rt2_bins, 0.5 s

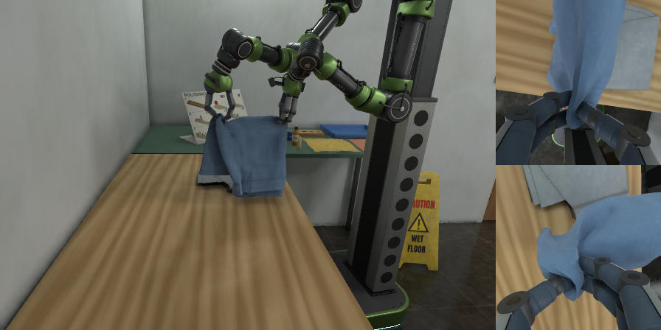R 654 124 1091, -12 2 -99, -97 20 12, 0, tips 0 -9 143, 12 7 146, -12 4 146. L 448 130 1090, 17 -11 -98, -4 -99 11, 0, tips 0 4 145, 12 -10 148, -12 -12 145. Base. Camera 838 1181 1312, -24 -91 -33, -97 24 4

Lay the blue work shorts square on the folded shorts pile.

0 120 116 116 129 127 126 255 128 128 128 128 128 128 128 128 128 121 117 115 129 127 130 255 128 128 128 128 128 128 128 128 128 128 128 128
